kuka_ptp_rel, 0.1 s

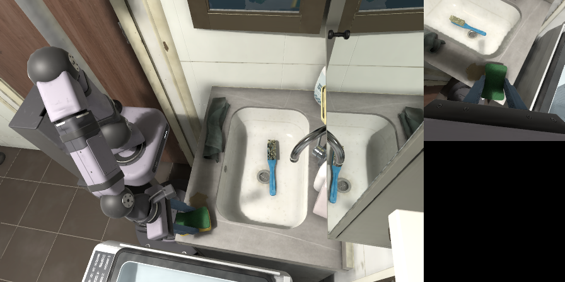R joints 57 2 135 36 44 75, 318 -191 832, 39 16 -91, 36 -93 -1, 52. Torso joints 666. Camera 539 -386 1651, -22 48 -85, 97 18 -15

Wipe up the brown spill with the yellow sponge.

PTP_REL {A1 0.23, A2 0.26, A3 0.19, A4 0.23, A5 -0.25, A6 -0.55}
GRIP(50.9)
